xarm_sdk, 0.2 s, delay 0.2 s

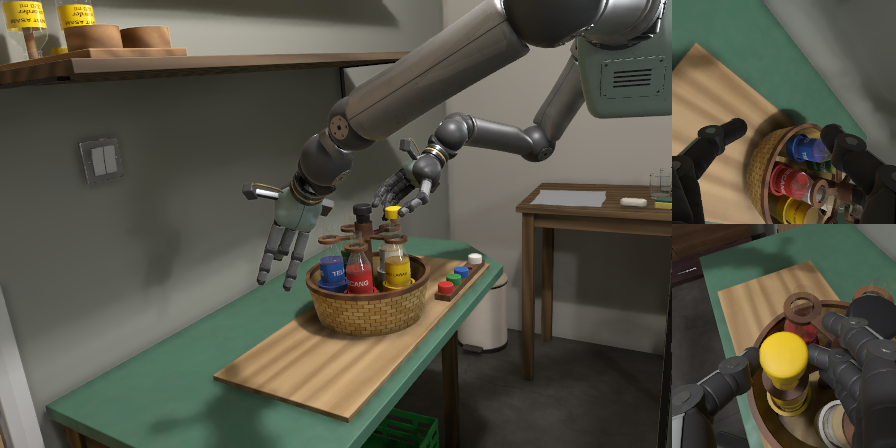R 495 139 274, 38 72 -59, 89 -46 1, 30, tips 0 -24 144, 23 38 153, 0 23 146, -23 37 152. L 613 437 302, 67 -38 -64, 23 -71 66, 58, tips 0 38 145, 23 -101 131, 0 -37 147, -23 -102 129. Camera 106 1218 564, 43 -86 -26, -90 -42 -9
right.set_servo_cartesian([494.6, 138.7, 274.5, 179.5, -54.2, 62.9])
right.set_gripper_position(199)
right.move_thumb(0.0, -24.4, 144.0)
right.move_index(23.0, 38.2, 152.7)
right.move_middle(0.0, 22.9, 146.1)
right.move_ring(-23.0, 36.6, 151.8)
left.set_servo_cartesian([612.8, 437.2, 302.1, 133.9, -23.0, 39.7])
left.set_gripper_position(389)
left.move_thumb(0.0, 38.5, 144.7)
left.move_index(23.0, -101.0, 130.7)
left.move_middle(0.0, -36.9, 146.9)
left.move_ring(-23.0, -102.4, 129.2)

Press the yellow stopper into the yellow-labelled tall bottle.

right.set_servo_cartesian([493.9, 139.2, 253.0, 179.5, -54.2, 62.9])
right.set_gripper_position(99)
right.move_thumb(0.0, 6.6, 129.1)
right.move_index(23.0, 37.8, 152.7)
right.move_middle(0.0, -24.1, 117.1)
right.move_ring(-23.0, 36.2, 151.8)
left.set_servo_cartesian([612.7, 437.1, 302.2, 133.9, -23.0, 39.7])
left.set_gripper_position(394)
left.move_thumb(0.0, 39.5, 144.7)
left.move_index(23.0, -103.2, 128.5)
left.move_middle(0.0, -37.6, 146.9)
left.move_ring(-23.0, -101.8, 129.9)
